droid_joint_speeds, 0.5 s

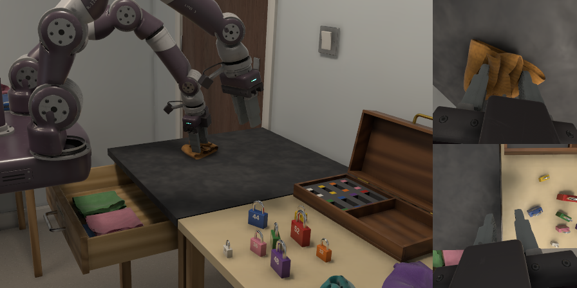R joints 17 9 19 95 7 41 -32, 486 -301 1049, 28 0 -96, 17 -98 5, 30. L joints -16 47 9 87 -27 29 -14, 550 100 857, 22 16 -96, -76 -59 -28, 46. Torso joints 682. Base. Camera -124 -1279 1363, 45 84 -31, 89 -46 2

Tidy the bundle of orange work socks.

[0.00, 0.00, 0.00, 0.00, 0.00, 0.00, 0.00, 0.68, -0.06, -0.05, 0.08, 0.04, -0.28, -0.03, 0.32, 0.65, 0.000, 0.000, 0.000, 0.000]
